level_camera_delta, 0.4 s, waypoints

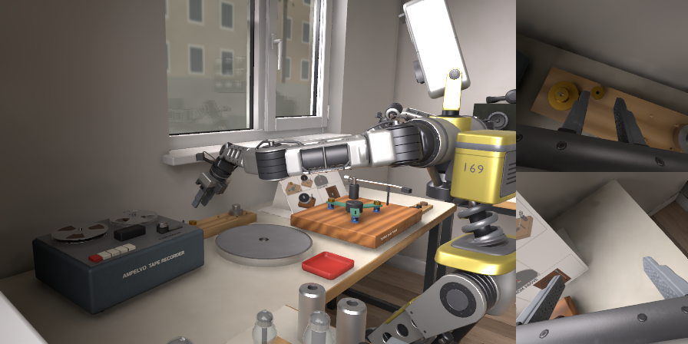R 504 220 1683, -24 83 51, 90 0 43, 110. L -188 344 1238, -51 82 24, 54 10 84, 35. Base. Camera 1172, 0 19 98, 100 -1 0

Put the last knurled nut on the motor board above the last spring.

R500500500 L476516499512483498500 B500500500
